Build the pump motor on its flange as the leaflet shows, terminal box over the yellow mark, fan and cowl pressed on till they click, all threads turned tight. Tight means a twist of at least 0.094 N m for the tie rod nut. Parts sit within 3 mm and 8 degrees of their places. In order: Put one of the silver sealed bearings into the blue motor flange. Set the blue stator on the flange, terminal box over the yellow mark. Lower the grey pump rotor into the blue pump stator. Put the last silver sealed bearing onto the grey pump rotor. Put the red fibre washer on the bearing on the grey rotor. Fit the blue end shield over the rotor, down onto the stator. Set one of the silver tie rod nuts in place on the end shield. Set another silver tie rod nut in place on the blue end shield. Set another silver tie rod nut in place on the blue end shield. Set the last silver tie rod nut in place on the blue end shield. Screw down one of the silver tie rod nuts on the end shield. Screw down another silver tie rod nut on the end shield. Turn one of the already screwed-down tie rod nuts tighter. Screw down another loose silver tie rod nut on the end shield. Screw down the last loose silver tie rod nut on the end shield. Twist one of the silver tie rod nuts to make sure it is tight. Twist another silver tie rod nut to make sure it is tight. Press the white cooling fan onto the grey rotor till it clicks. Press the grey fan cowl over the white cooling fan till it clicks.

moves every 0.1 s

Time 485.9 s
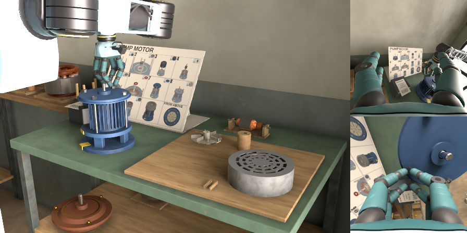C518 R443570553500600500431500428003t518491632i519510631m481509631r481490631e485516489 L369516583593507535535468412112t519566631i519434631m481434631r481566631e326568513

R502506500500518500500i500501500m500495500r500505500
R502507500500515500500
R501506500500509500500t500509497i500490496m500492496r500507497
Ri500489496r500507496
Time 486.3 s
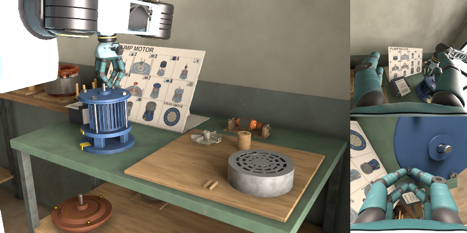C518 R444571554500600500419500441007t518489632i519512632m481506631r481493631e485516489 L369516583593507535535468412112t519566631i519434631m481434631r481566631e326568513

Ri500488496
hold
R500504498500502500500
R502505499501513500500
R503506500501524501500
